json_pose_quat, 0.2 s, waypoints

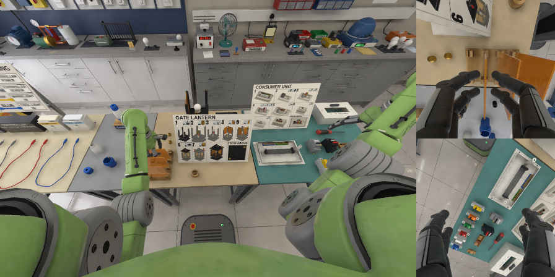R 401 -605 317, 0 0 -100, 86 51 0, 126, tips 18 -74 147, 18 74 147, -18 74 147, -18 -74 147. L 467 255 149, 3 0 -100, -100 1 -3, 20, tips 18 18 146, 18 -18 146, -18 -18 146, -18 18 146. Base. Head -2 56. Camera 103 -5 790, 56 -2 -83, -4 -100 0
{"right": {"position": [0.401, -0.605, 0.317], "rotation": [0.000, -0.493, -0.870, -0.002], "gripper": 0.126, "thumb": [0.018, -0.074, 0.147], "index": [0.018, 0.074, 0.147], "middle": [-0.018, 0.074, 0.147], "ring": [-0.018, -0.074, 0.147]}, "left": {"position": [0.467, 0.255, 0.149], "rotation": [0.009, -0.705, 0.709, -0.009], "gripper": 0.020, "thumb": [0.018, 0.018, 0.146], "index": [0.018, -0.018, 0.146], "middle": [-0.018, -0.018, 0.146], "ring": [-0.018, 0.018, 0.146]}, "base": [0.000, 0.000, 0.000], "head": [-0.042, 0.980]}

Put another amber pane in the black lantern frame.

{"right": {"position": [0.401, -0.606, 0.317], "rotation": [0.001, -0.493, -0.870, -0.001]}, "left": {"position": [0.468, 0.255, 0.139], "rotation": [0.010, -0.705, 0.709, -0.010], "gripper": 0.019, "thumb": [0.018, 0.017, 0.146], "index": [0.018, -0.018, 0.147]}}
